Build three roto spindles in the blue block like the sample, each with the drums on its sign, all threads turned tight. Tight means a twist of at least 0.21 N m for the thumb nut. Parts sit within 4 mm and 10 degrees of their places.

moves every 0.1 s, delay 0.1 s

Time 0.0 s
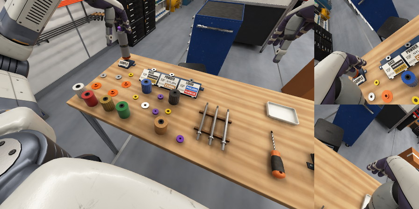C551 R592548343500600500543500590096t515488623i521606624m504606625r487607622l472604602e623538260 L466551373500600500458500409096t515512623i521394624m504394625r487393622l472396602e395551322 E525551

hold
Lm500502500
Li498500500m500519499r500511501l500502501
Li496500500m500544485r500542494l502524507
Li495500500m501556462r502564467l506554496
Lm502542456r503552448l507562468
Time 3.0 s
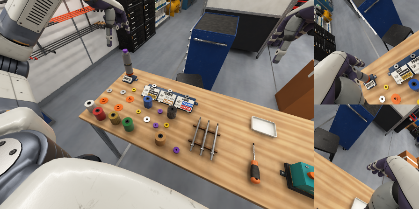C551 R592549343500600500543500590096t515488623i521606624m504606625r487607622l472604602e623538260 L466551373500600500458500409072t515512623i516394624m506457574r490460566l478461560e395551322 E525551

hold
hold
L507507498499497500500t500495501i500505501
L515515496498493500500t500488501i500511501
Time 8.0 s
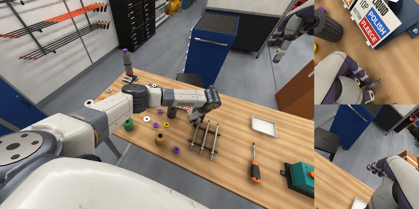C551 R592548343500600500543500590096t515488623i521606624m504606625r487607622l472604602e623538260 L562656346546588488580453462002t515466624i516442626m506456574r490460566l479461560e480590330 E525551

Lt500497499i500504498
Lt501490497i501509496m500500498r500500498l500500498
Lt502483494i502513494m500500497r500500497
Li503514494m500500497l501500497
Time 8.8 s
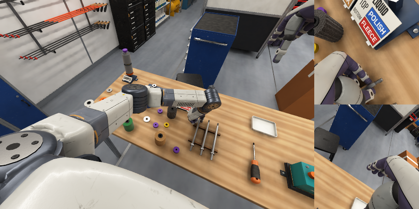C551 R592548343500600500543500590096t515488623i521606624m504606625r487607622l472604602e623538260 L562656346546588488580453462000t515465624i516444625m506456569r490460561l479460556e480590330 E525551

Lm500500497l500500498
L500498500500501500500
L500494499501502500500m500500497r500499498l500499498
L499486498503504499500
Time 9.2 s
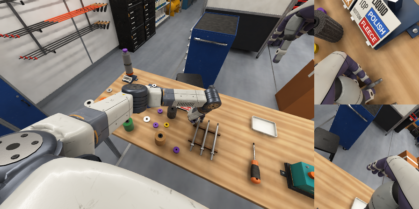C551 R592548343500600500543500590096t515488623i521606624m504606625r487607622l472604602e623538260 L562656346546588487579453461000t515465624i516444625m506456566r490460559l479460553e480590331 E525551

L498478496504507498500
L496471493504510498500m500499498r500499498l500499498e487486511
L494464490505512498500e485482513
L493461487506513498500e484482512
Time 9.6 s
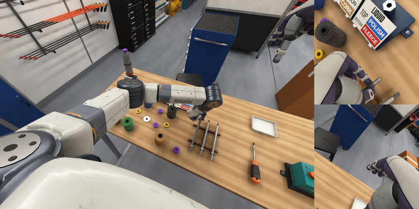C551 R592548343500600500543500590096t515488623i521606624m504606625r487607622l472604602e623538260 L561645344547587487573454450000t515464624i516444625m507455564r490459557l478459551e476586334 E525551

L492460482507514498500r499498499e484482511
L490460478508515499500
L488463475508514500500
L487466471509514502500
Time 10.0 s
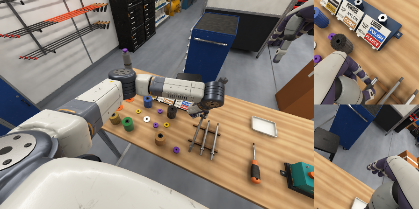C551 R592548343500600500543500590096t515488623i521606624m504606625r487607622l472604602e623538260 L557628336546588488559459431000t515464624i516444625m507455563r490457555l478458551e470579338 E525551

L486469467510514503500
L486472465511513505500e508482503
L486473465511511506500e513478503
L488472467511510506500e520465502
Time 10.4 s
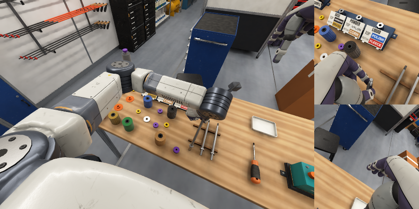C551 R592548343500600500543500590096t515488623i521606624m504606625r487607622l472604602e623538260 L551616322540591493546474415000t515465624i516444625m507455563r490457555l478458551e470572340 E525551

L489470472511509506500e523454500
L491466480510507506500e521447499
L493464489508504505500e516444495
L493465500507501504500e505442495
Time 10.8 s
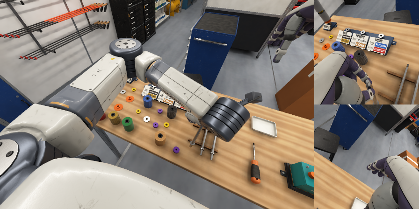C551 R592548343500600500543500590096t515488623i521606624m504606625r487607622l472604602e623538260 L546602312532595504537491407000t514465624i516444625m507455563r490457555l478458551e478554341 E525551

L491470512505498503500e493445495
L487477523504495502500e482451496
L482484532503492500500e474454495
L478491538502490499500e467466498
